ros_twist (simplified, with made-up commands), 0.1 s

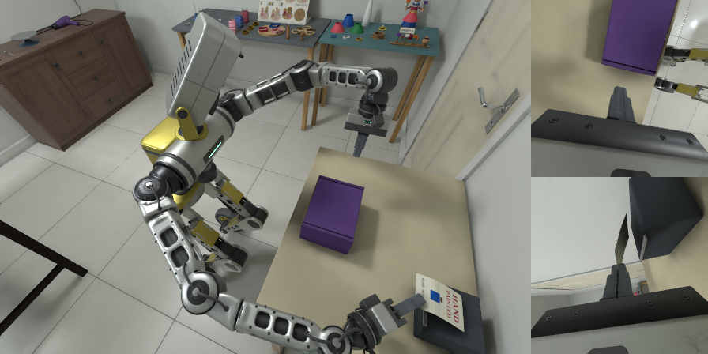R 736 -209 921, 70 71 0, 0 0 -100, 0. L 537 137 982, 0 -26 -97, -100 -1 0, 0. Base. Camera 514 -449 1502, -29 58 -76, 92 40 -5

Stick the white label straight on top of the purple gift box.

right_twist: {linear: {x: -0.153, y: 0.098, z: 0.084}, angular: {x: 0.00, y: 0.00, z: 0.00}}
right_gripper: {position: 0.000}
left_twist: {linear: {x: 0.000, y: 0.000, z: 0.000}, angular: {x: 0.00, y: 0.00, z: 0.00}}
left_gripper: {position: 0.000}
cmd_vel: {linear: {x: 0.000, y: 0.000}, angular: {z: 0.00}}
